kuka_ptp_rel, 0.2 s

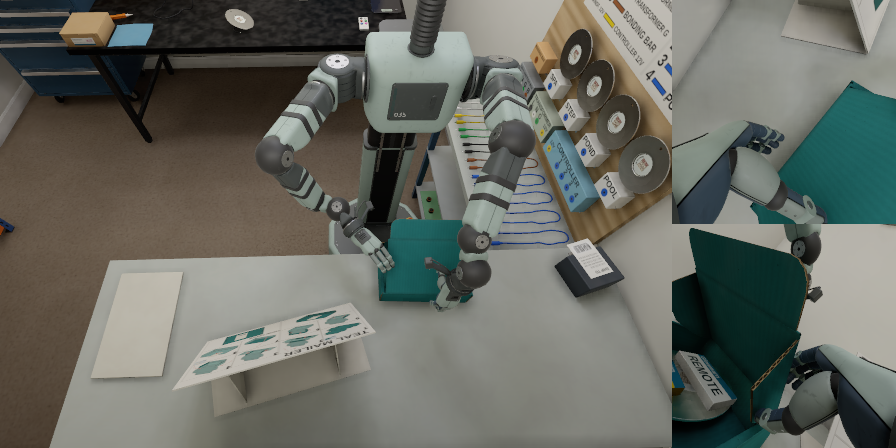R joints 92 32 17 113 -69 28 -94, 484 -80 971, 43 53 -73, 70 32 64, 44, tips 13 11 104, 18 68 105, 4 67 105, -10 68 102. L joints 107 -8 23 52 26 -54 -10, 560 51 981, -64 -2 -76, -76 10 64, 81, tips 13 10 103, 18 -89 104, 3 -90 105, -11 -90 102. Torso joints 831. Base. Camera 886 -222 1874, -50 0 -86, 0 100 0

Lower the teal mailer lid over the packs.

R: GRIP(40.9)
L: PTP_REL {A1 -1.97, A2 0.18, A3 0.19, A4 1.06, A5 -0.50, A6 2.73, A7 0.34}
